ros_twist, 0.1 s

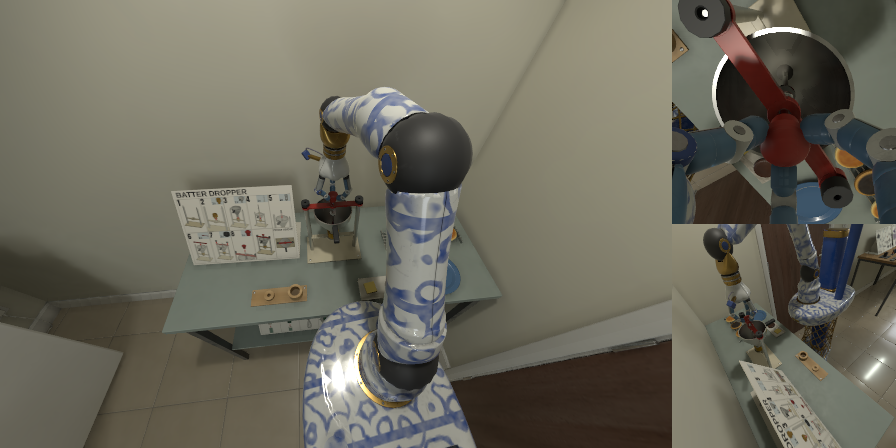R 519 38 313, 1 3 -100, 36 -93 -3, 24, tips 0 -20 145, 18 10 145, -17 10 145. Base. Camera 14 135 805, 61 -13 -78, -21 -98 0

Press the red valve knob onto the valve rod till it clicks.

twist: {linear: {x: 0.001, y: 0.001, z: -0.031}, angular: {x: 0.00, y: 0.00, z: 0.00}}
gripper: {position: 0.009}
thumb: {thumb_x: 0.000, thumb_y: 0.000, thumb_z: 0.000}
index: {index_x: 0.000, index_y: 0.000, index_z: 0.000}
middle: {middle_x: 0.000, middle_y: 0.000, middle_z: 0.000}
cmd_vel: {linear: {x: 0.000, y: 0.000}, angular: {z: 0.00}}
